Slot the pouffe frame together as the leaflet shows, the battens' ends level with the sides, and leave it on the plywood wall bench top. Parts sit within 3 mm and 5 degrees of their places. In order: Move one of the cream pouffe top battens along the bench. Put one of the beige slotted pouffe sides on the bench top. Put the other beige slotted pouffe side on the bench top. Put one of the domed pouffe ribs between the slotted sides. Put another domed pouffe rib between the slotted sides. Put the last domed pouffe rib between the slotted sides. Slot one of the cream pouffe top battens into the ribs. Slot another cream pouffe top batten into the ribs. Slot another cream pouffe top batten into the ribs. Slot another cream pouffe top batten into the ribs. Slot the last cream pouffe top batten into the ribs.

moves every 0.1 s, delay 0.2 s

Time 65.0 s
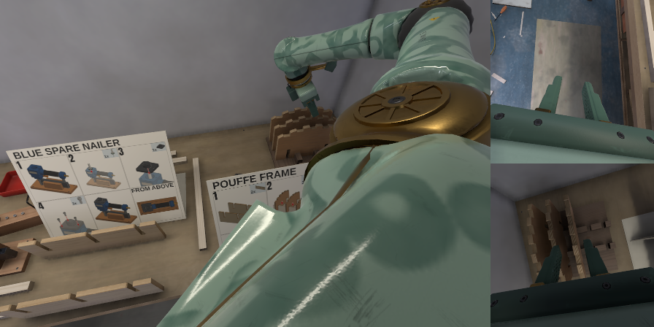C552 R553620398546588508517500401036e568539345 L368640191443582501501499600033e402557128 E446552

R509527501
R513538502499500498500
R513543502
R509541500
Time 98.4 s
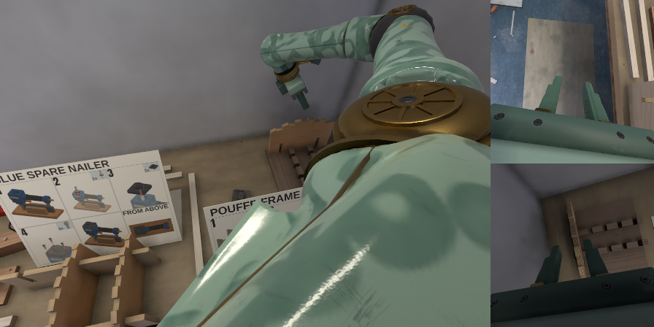C552 R547620406550586510519500402036e560544350 L369639192442582501501499600033e403557128 E446552

hold
hold
hold
R504513500 L497502499
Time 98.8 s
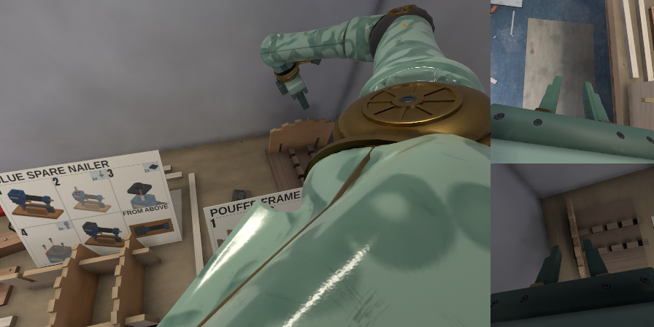C552 R547620406550586510519500402036e560544350 L369639192443582501501499600033e403557128 E446552

R511527501500500499500
R515539501
R515543501
R509541500500500500500
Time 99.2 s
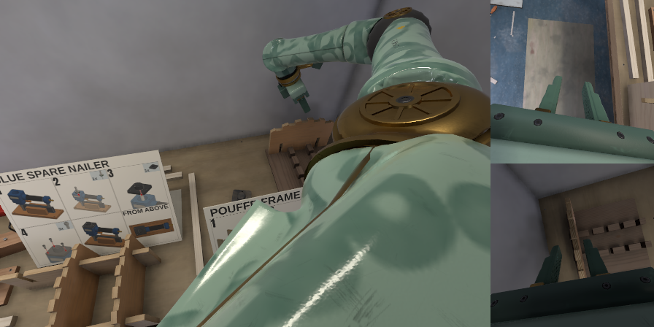C552 R551627407550586510519500402036e558547350 L369639192443582501501499600033e403557128 E446552

R503535499
R498527498
R498521497500500500500
R498511497
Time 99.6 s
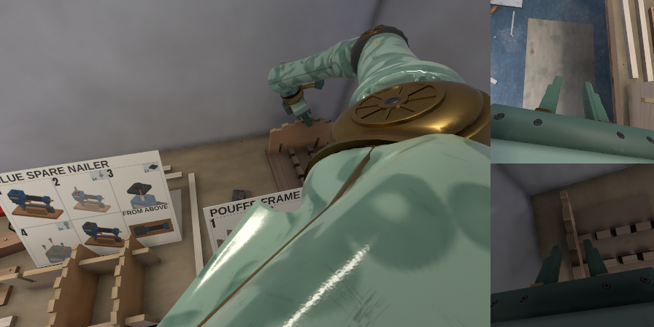C552 R555644408551586509519499402036e553554351 L369639192443582501501499600033e403557128 E446552

hold
hold
hold
hold
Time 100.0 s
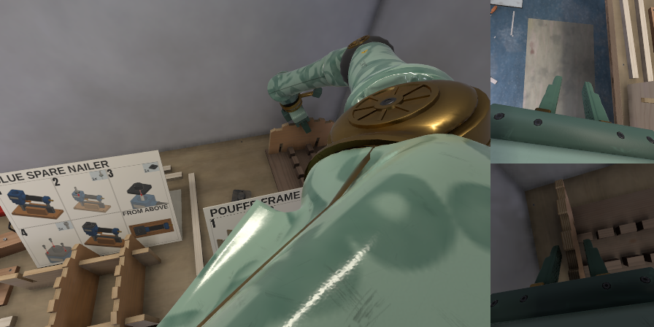C552 R555648408550586509519500402036e551555351 L369639192442582501501499600033e403557128 E446552

hold
R499499497
hold
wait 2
R497500498500500500464
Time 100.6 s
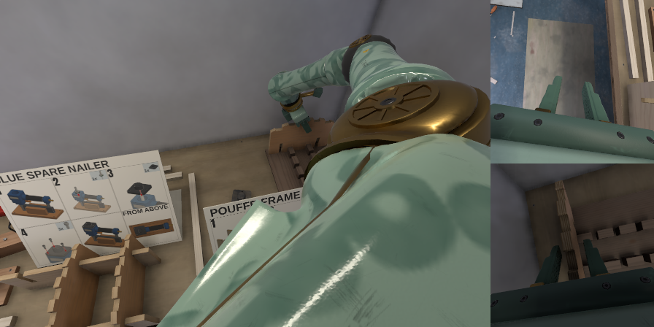C552 R555647407550586510519500402036e552555351 L369639192442582501501499600033e403557128 E446552

hold
hold
hold
hold
hold
